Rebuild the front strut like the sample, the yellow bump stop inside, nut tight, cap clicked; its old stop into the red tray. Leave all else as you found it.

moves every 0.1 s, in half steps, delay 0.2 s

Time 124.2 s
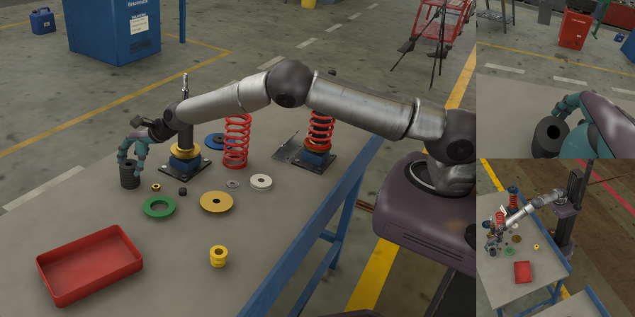C533 R433672498472593475434500575066t515506624i524587626m507587625r490540565l478539559e533581451

R503488499r500500501
R503476499
R503452499
R504428502
R504398502
R504376502
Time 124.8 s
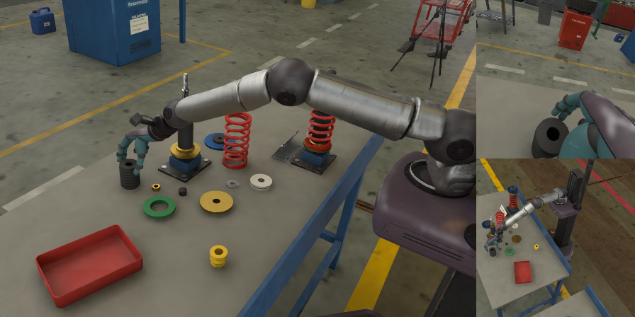C533 R433668498472593475434500575066t515506624i524587626m507587625r490540566l478539559e534577450

R503360499e514432471
R503354499
R503352499
R506354502
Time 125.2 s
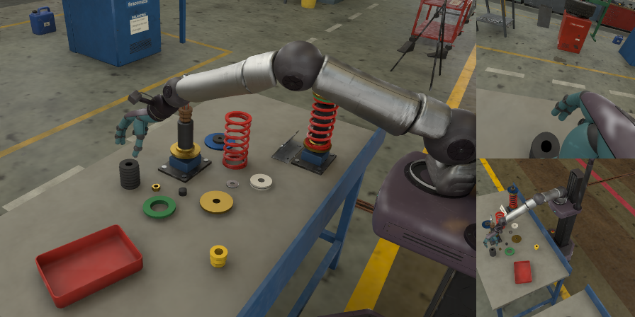C533 R433650498471592475434500575066t515506624i524587626m507587625r490540566l478539559e537566446

R514360508501502498500
R525370517501504498500t500505500i500496500m500495500
R546390530500506500500
R566410543500510500500t500501500i500500499m500499500
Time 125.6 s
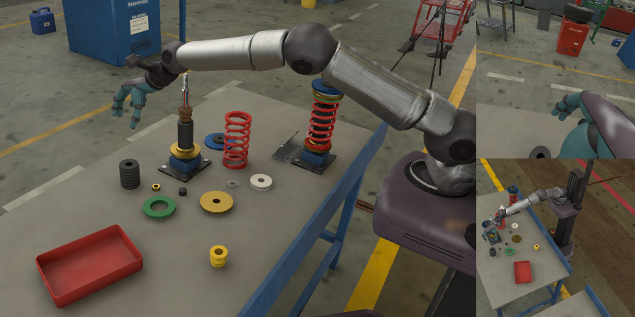C533 R434627498472593475434500575065t515506624i524587626m507587625r490540566l478539559e540556444

R590432560500514500500t500505500i500497500m500498500r500500499
R605446571500518500500t500499500i500499500m500499500r499500500e545434497
R615454577500520500500t500505499i500496500m500496499r500500499e548438501
R619462579500520500500t500499500i500499500m500499500r500500501e546444504
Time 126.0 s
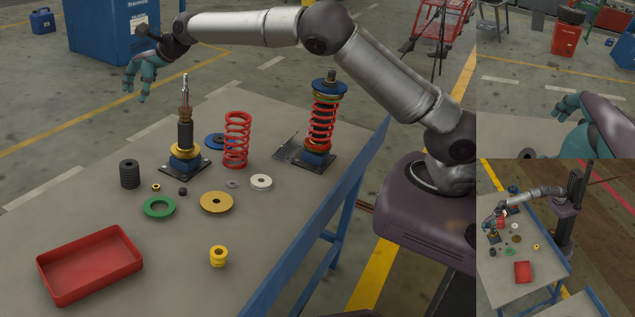C533 R443613505470593477438500579057t515511625i524583625m507583625r490540566l478539559e547545443

R611474576500518500500e544452510
R603490570500516500500t500498500i500501500m500501500e536462513
R582520557500514500500m500501500e523478517
R564552543
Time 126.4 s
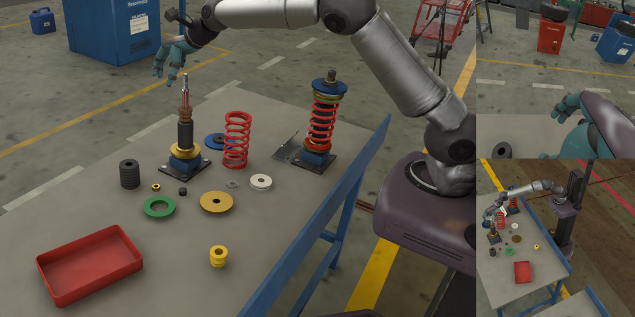C533 R461608517468593480447500585055t515511624i524582625m507582625r490540566l478539559e554537444

R541586526500506500500
R524610515
R513618505
R506610502
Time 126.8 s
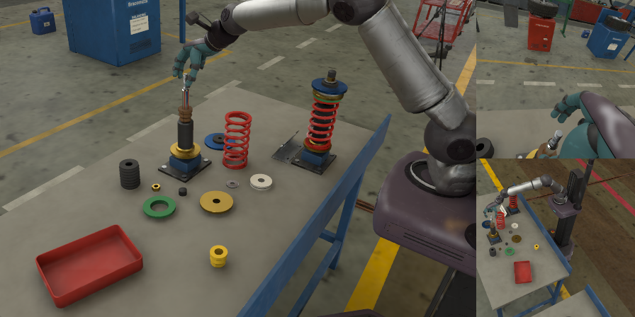C533 R470616524467593482451500587056t515511624i524582625m507582625r490540567l478539559e556536449

R504588500
R503564499
R503540499
R503522499
